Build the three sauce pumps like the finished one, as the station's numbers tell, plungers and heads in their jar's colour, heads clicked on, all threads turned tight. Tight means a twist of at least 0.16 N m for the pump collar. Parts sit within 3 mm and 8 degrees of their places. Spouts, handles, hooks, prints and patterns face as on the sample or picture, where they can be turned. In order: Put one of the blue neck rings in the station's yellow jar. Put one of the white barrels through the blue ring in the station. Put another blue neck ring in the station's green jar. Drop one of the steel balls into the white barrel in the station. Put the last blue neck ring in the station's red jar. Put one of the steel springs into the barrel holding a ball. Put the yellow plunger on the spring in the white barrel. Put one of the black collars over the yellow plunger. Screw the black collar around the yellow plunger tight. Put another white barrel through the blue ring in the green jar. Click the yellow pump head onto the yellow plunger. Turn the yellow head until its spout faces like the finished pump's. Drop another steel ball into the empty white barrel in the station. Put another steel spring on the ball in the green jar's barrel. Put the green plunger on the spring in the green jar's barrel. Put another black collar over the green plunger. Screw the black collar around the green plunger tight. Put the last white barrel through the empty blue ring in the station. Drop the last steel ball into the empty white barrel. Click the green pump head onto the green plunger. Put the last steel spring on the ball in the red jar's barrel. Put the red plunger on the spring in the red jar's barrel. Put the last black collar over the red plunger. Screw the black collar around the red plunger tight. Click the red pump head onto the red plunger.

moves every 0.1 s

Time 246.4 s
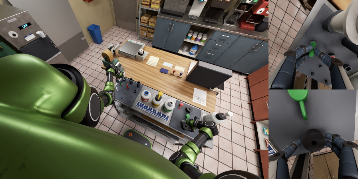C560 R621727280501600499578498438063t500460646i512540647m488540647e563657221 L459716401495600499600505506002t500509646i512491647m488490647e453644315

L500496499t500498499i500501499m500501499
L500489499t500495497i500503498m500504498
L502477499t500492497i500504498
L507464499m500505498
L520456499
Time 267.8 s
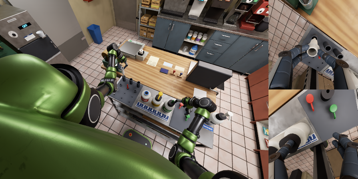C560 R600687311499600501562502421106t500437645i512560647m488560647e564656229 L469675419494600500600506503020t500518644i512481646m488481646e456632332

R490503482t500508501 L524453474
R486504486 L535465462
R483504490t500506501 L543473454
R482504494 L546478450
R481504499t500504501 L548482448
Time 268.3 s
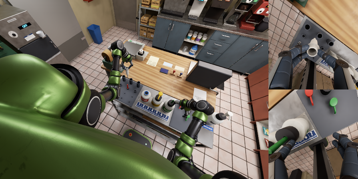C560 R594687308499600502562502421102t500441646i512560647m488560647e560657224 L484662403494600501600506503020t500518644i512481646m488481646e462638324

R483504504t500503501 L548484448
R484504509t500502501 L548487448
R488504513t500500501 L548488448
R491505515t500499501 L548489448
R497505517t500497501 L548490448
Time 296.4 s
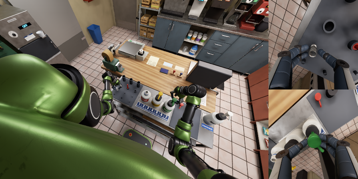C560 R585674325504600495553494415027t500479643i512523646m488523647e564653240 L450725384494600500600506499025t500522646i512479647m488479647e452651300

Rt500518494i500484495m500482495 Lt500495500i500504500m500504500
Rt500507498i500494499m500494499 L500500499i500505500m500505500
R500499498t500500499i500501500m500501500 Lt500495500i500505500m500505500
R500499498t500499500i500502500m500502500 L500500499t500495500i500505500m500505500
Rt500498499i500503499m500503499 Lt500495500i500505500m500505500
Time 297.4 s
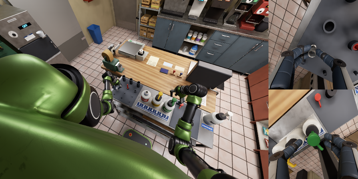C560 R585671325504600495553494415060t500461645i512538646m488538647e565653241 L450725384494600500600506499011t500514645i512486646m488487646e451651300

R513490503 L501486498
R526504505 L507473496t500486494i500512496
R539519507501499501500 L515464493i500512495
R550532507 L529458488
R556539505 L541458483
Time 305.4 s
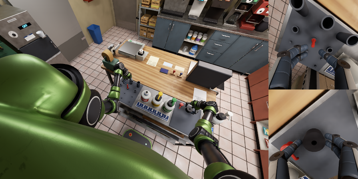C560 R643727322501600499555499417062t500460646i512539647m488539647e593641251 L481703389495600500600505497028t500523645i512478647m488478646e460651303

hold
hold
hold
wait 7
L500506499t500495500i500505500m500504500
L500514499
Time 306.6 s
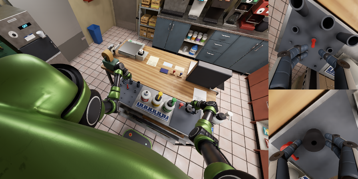C560 R643727322501600499555499417062t500460646i512539647m488539647e593641251 L481704389494600501600506498025t500521645i512480647m488479646e460651302

L499525499
L499531499i500501500m500501500
L499529499t500494498i500505499m500504499
L499523499t500498500i500501500m500501500
L499513499t500494498i500505498m500504499
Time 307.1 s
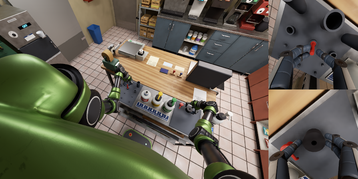C560 R643727322501600499555499417062t500460646i512539647m488539647e593641251 L481715389494600500600506497015t500516645i512485646m488483646e460650303

Lt500502501i500498500m500500501
hold
Li500497501
hold
Lt500501500
L500500499t500495500i500504500m500505500
Lt500495500
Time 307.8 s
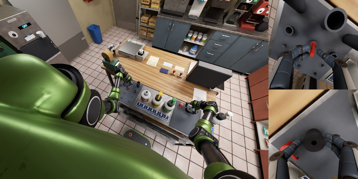C560 R643727322501600499555499417062t500460646i512539647m488539647e593641251 L481716389494600501600506498017t500518645i512483646m488483647e460650303

Li500504500m500505500
L500500499t500495500i500504500m500505500
Lt500495500i500504500m500505500
Lt500495500i500504500m500505500
Lt500499500i500504500m500506500
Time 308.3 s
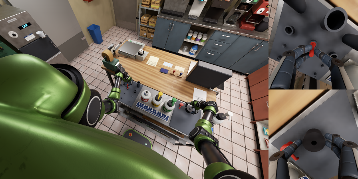C560 R643727322501600499555499417062t500460646i512539647m488539647e593641251 L481716389494600501600506497003t500510646i512489647m488490647e460650303

Lt500499500i500501500m500502499
L499496499t500496498i500502499m500503498
L499490499t500492496i500504498m500504497
L501478498t500490496i500506498m500507497
L504464496i500506497
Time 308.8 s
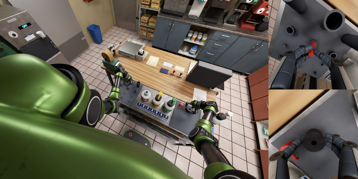C560 R643727322501600499555499417062t500460646i512539647m488539647e593641251 L481714389494600501600506498000t500508645i512490646m488492646e460651302

L512454490t500495498i500504498m500504498
L523450481m500503499
L534451473t500496498m500503499
L542455467t500495498i500506498
L546458465t500494497m500504498
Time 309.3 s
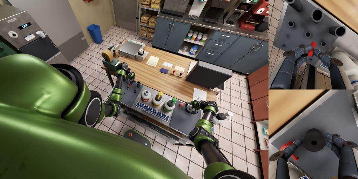C560 R643727322501600499555499417062t500460646i512539647m488539647e593641251 L491694381494600501600506498000t500507644i512489646m488494646e462652297

L548462463
L548463463
L549465462t500494497
L549466462499500499500
L550467462
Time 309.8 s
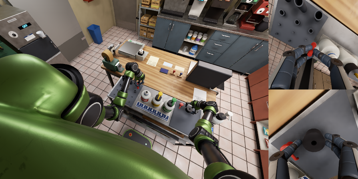C560 R643727322501600499555499417062t500460646i512539647m488539647e593641251 L512679366494600501600506498000t500506644i512489646m488495645e467654291

L548470463
L544474466
L535482472t500497499i500505499m500502500
L524491480
L513499488i500505498
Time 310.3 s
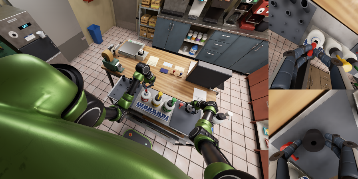C560 R642727322501600499555499417062t500460646i512539647m488539647e592641252 L529669354494600501600506498000t500507644i512489647m488495646e472653290

Lt500496499m500502499
L501501498
hold
hold
hold
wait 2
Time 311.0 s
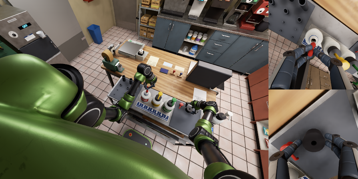C560 R643727322501600499555499417062t500460646i512539647m488539647e593641251 L531670352495600500600505498000t500507645i512489647m488495646e472653290

hold
hold
L498499499
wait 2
L500502501502500502500
L501505502504500504500
L502510502504501505500
L501513502504501504500
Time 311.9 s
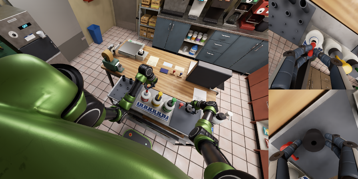C560 R643727322501600499555499417062t500460646i512539647m488539647e593641251 L531672353491599504600509497000t500507645i512489647m488495646e473653289

L500514501503500503500
L499513500
L499508499
L499504499
hold
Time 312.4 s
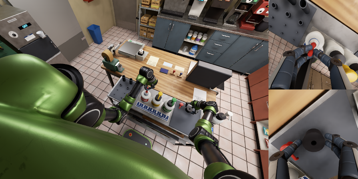C560 R643727322501600499555499417062t500460646i512539647m488539647e593641252 L532676353489599506599511498000t500507645i512489647m488495645e472654288

hold
Lt500494497i500506498m500503499
Lt500493497i500507498m500504499
L499503500
L499508499i500507497m500504498
L499513499
L498515499
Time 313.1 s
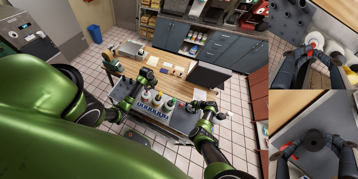C560 R643727322501600499555499417062t500460646i512539647m488539647e593641252 L532678354489599506599511498000t500506644i512490646m488496645e472654287

L498512499
L498508500
hold
hold
hold
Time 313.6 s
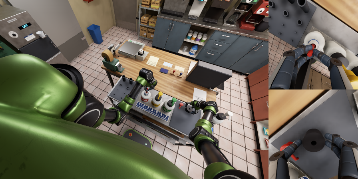C560 R643727322501600499555499417062t500460646i512539647m488539647e593641252 L532681354489599506599511498000t500506644i512490646m488496645e471654287

hold
Rt500505500i500495500m500495500 L499501499t500496498i500506498m500502499
R499500499 L499502499t500504499i500500499m500495500
Rt500505500i500495500m500495500 Lt500512501i500493500m500487501
Rt500505500i500495500m500495500 Lt500515501i500491500m500485501
Rt500501500i500495500m500495500 Li500490501m500484503
R499498500t500503499i500498499m500497499 L499499500i500493500m500486502
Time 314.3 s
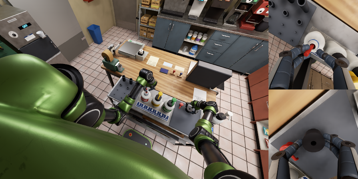C560 R643727322501600499555499417053t500464646i512534647m488534647e593641252 L532681353489599506599512498019t500519645i512481646m488485645e471654286

R499492500t500510498i500494499m500493499 L498493499i500496500m500488502
R497485502500499500500t500517496i500490498m500489498 L498485500m500490502
R491474511500495500500t500518496i500488498m500488498 L497475500i500501500
R483465522500492500500t500517496i500487498m500486497 L494469501i500503500
R473460534500488500500 L480473505499498499500i500504500m500497501
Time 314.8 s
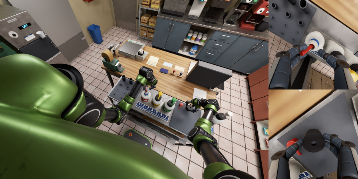C560 R640720325501600499559499419050t500466645i512534646m488534647e591641252 L531675354489599506599511498029t500521645i512476647m488475647e472654288

R465460541500487500500 L464482510499497498500m500499500
R458461543500485500500i500486497 L447491516498496497500i500502500m500501500
R454463542500485500500 L437497519498495496500i500502500m500503500
R450464539500485500500 L431500521498495496500i500501500m500505499
R448464537500485500500 L429501521499495496500m500505499
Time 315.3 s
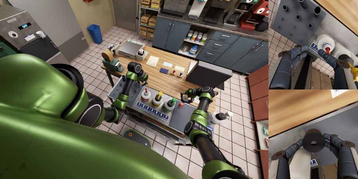C560 R624704342501600499574499433050t500466645i512533646m488534647e586639260 L511670360493600503600507503026t500522645i512481647m488476647e466655288

R445465533500485500500 L429501521499495497500
R444465529500485500500 L430502520499495497500
R442466525500486500500 L434504519499495497500
R440466521500486501500 L439505518499495497500
R437467515500485501500 L453506514499496498500
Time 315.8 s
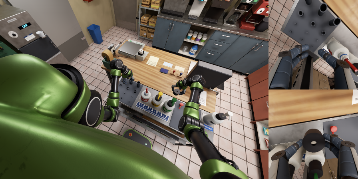C560 R601690355502600500587498450050t500466645i512533646m488534647e579637268 L483672369499600501599501510024t500522645i512481647m488479647e459655289

R436467511500485501500 L467506509499497499500
R435468506500485500500 L483504504
R435469501500485500500
R435470496500485500500
R435471491500485501500
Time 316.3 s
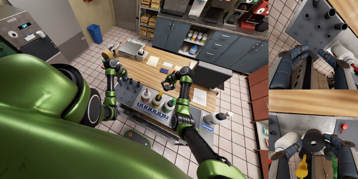C560 R574677358502600500595498470050t500466645i512533646m488534647e569638270 L475674371500600500599500513024t500522645i512481647m488479647e457654290

R435472487500485501500
R436474483500485501500
R441477479499486500500
R448481478499488500500
R462489482500491501500
